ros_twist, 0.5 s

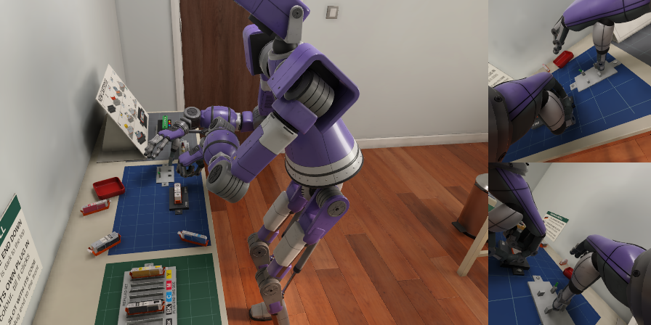R 436 -165 74, 41 49 -77, 49 59 64, 96, tips 15 -12 123, 21 106 124, 4 106 125, -13 107 122. L 342 -99 30, 6 1 -100, -99 -13 -6, 0, tips 17 -39 106, 19 -51 108, 6 -44 66, -10 -41 60. Base. Camera 360 1001 773, -16 -84 -52, -98 17 4

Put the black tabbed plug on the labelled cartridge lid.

right_twist: {linear: {x: 0.000, y: 0.000, z: 0.000}, angular: {x: 0.00, y: 0.00, z: 0.00}}
right_gripper: {position: 0.096}
right_thumb: {thumb_x: 0.000, thumb_y: 0.000, thumb_z: 0.000}
right_index: {index_x: 0.000, index_y: 0.000, index_z: 0.000}
right_middle: {middle_x: 0.000, middle_y: 0.000, middle_z: 0.000}
right_ring: {ring_x: 0.000, ring_y: 0.000, ring_z: 0.000}
left_twist: {linear: {x: 0.025, y: 0.024, z: 0.042}, angular: {x: 0.00, y: -0.01, z: -0.74}}
left_gripper: {position: 0.000}
left_thumb: {thumb_x: 0.000, thumb_y: 0.000, thumb_z: 0.000}
left_index: {index_x: 0.000, index_y: 0.000, index_z: 0.000}
left_middle: {middle_x: 0.000, middle_y: 0.000, middle_z: 0.000}
left_ring: {ring_x: 0.000, ring_y: 0.000, ring_z: 0.000}
cmd_vel: {linear: {x: 0.000, y: 0.000}, angular: {z: 0.000}}
